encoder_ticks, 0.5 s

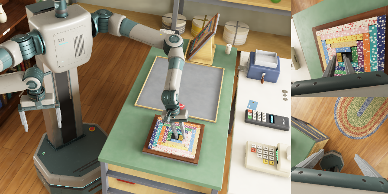R joints 101 65 -85 119 -78 101 -97, 491 -362 271, -1 0 -100, -47 -88 0, 128. L joints 86 31 -104 81 -110 73 1, 752 252 35, 25 18 -95, -77 -55 -31, 29. Torso joints 722. Base. Camera 1557 -725 1341, -57 51 -64, 64 77 4
3201,2789,1082,3407,1160,3198,950,128,3023,2400,865,2965,796,2880,2064,29,722,0,0,2048

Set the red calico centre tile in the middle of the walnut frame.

3201,2789,1082,3407,1160,3198,950,128,3036,2412,869,2981,803,2891,2062,29,722,0,0,2048
